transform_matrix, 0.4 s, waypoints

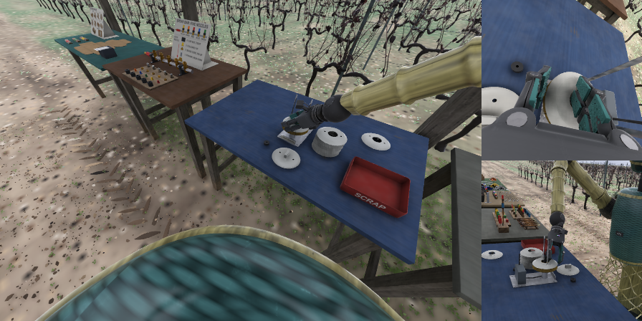R 769 62 113, 43 58 -69, 89 -39 23, 49. Base. Camera 122 30 557, 60 26 -76, 40 -92 0
matrix: 0.134 0.891 0.433 0.769 0.715 -0.390 0.580 0.062 0.686 0.232 -0.690 0.113; gripper: 0.049
base: 0.000 0.000 0.000

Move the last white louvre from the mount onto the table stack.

matrix: 0.135 0.891 0.433 0.769 0.715 -0.390 0.580 0.061 0.686 0.232 -0.690 0.114; gripper: 0.037
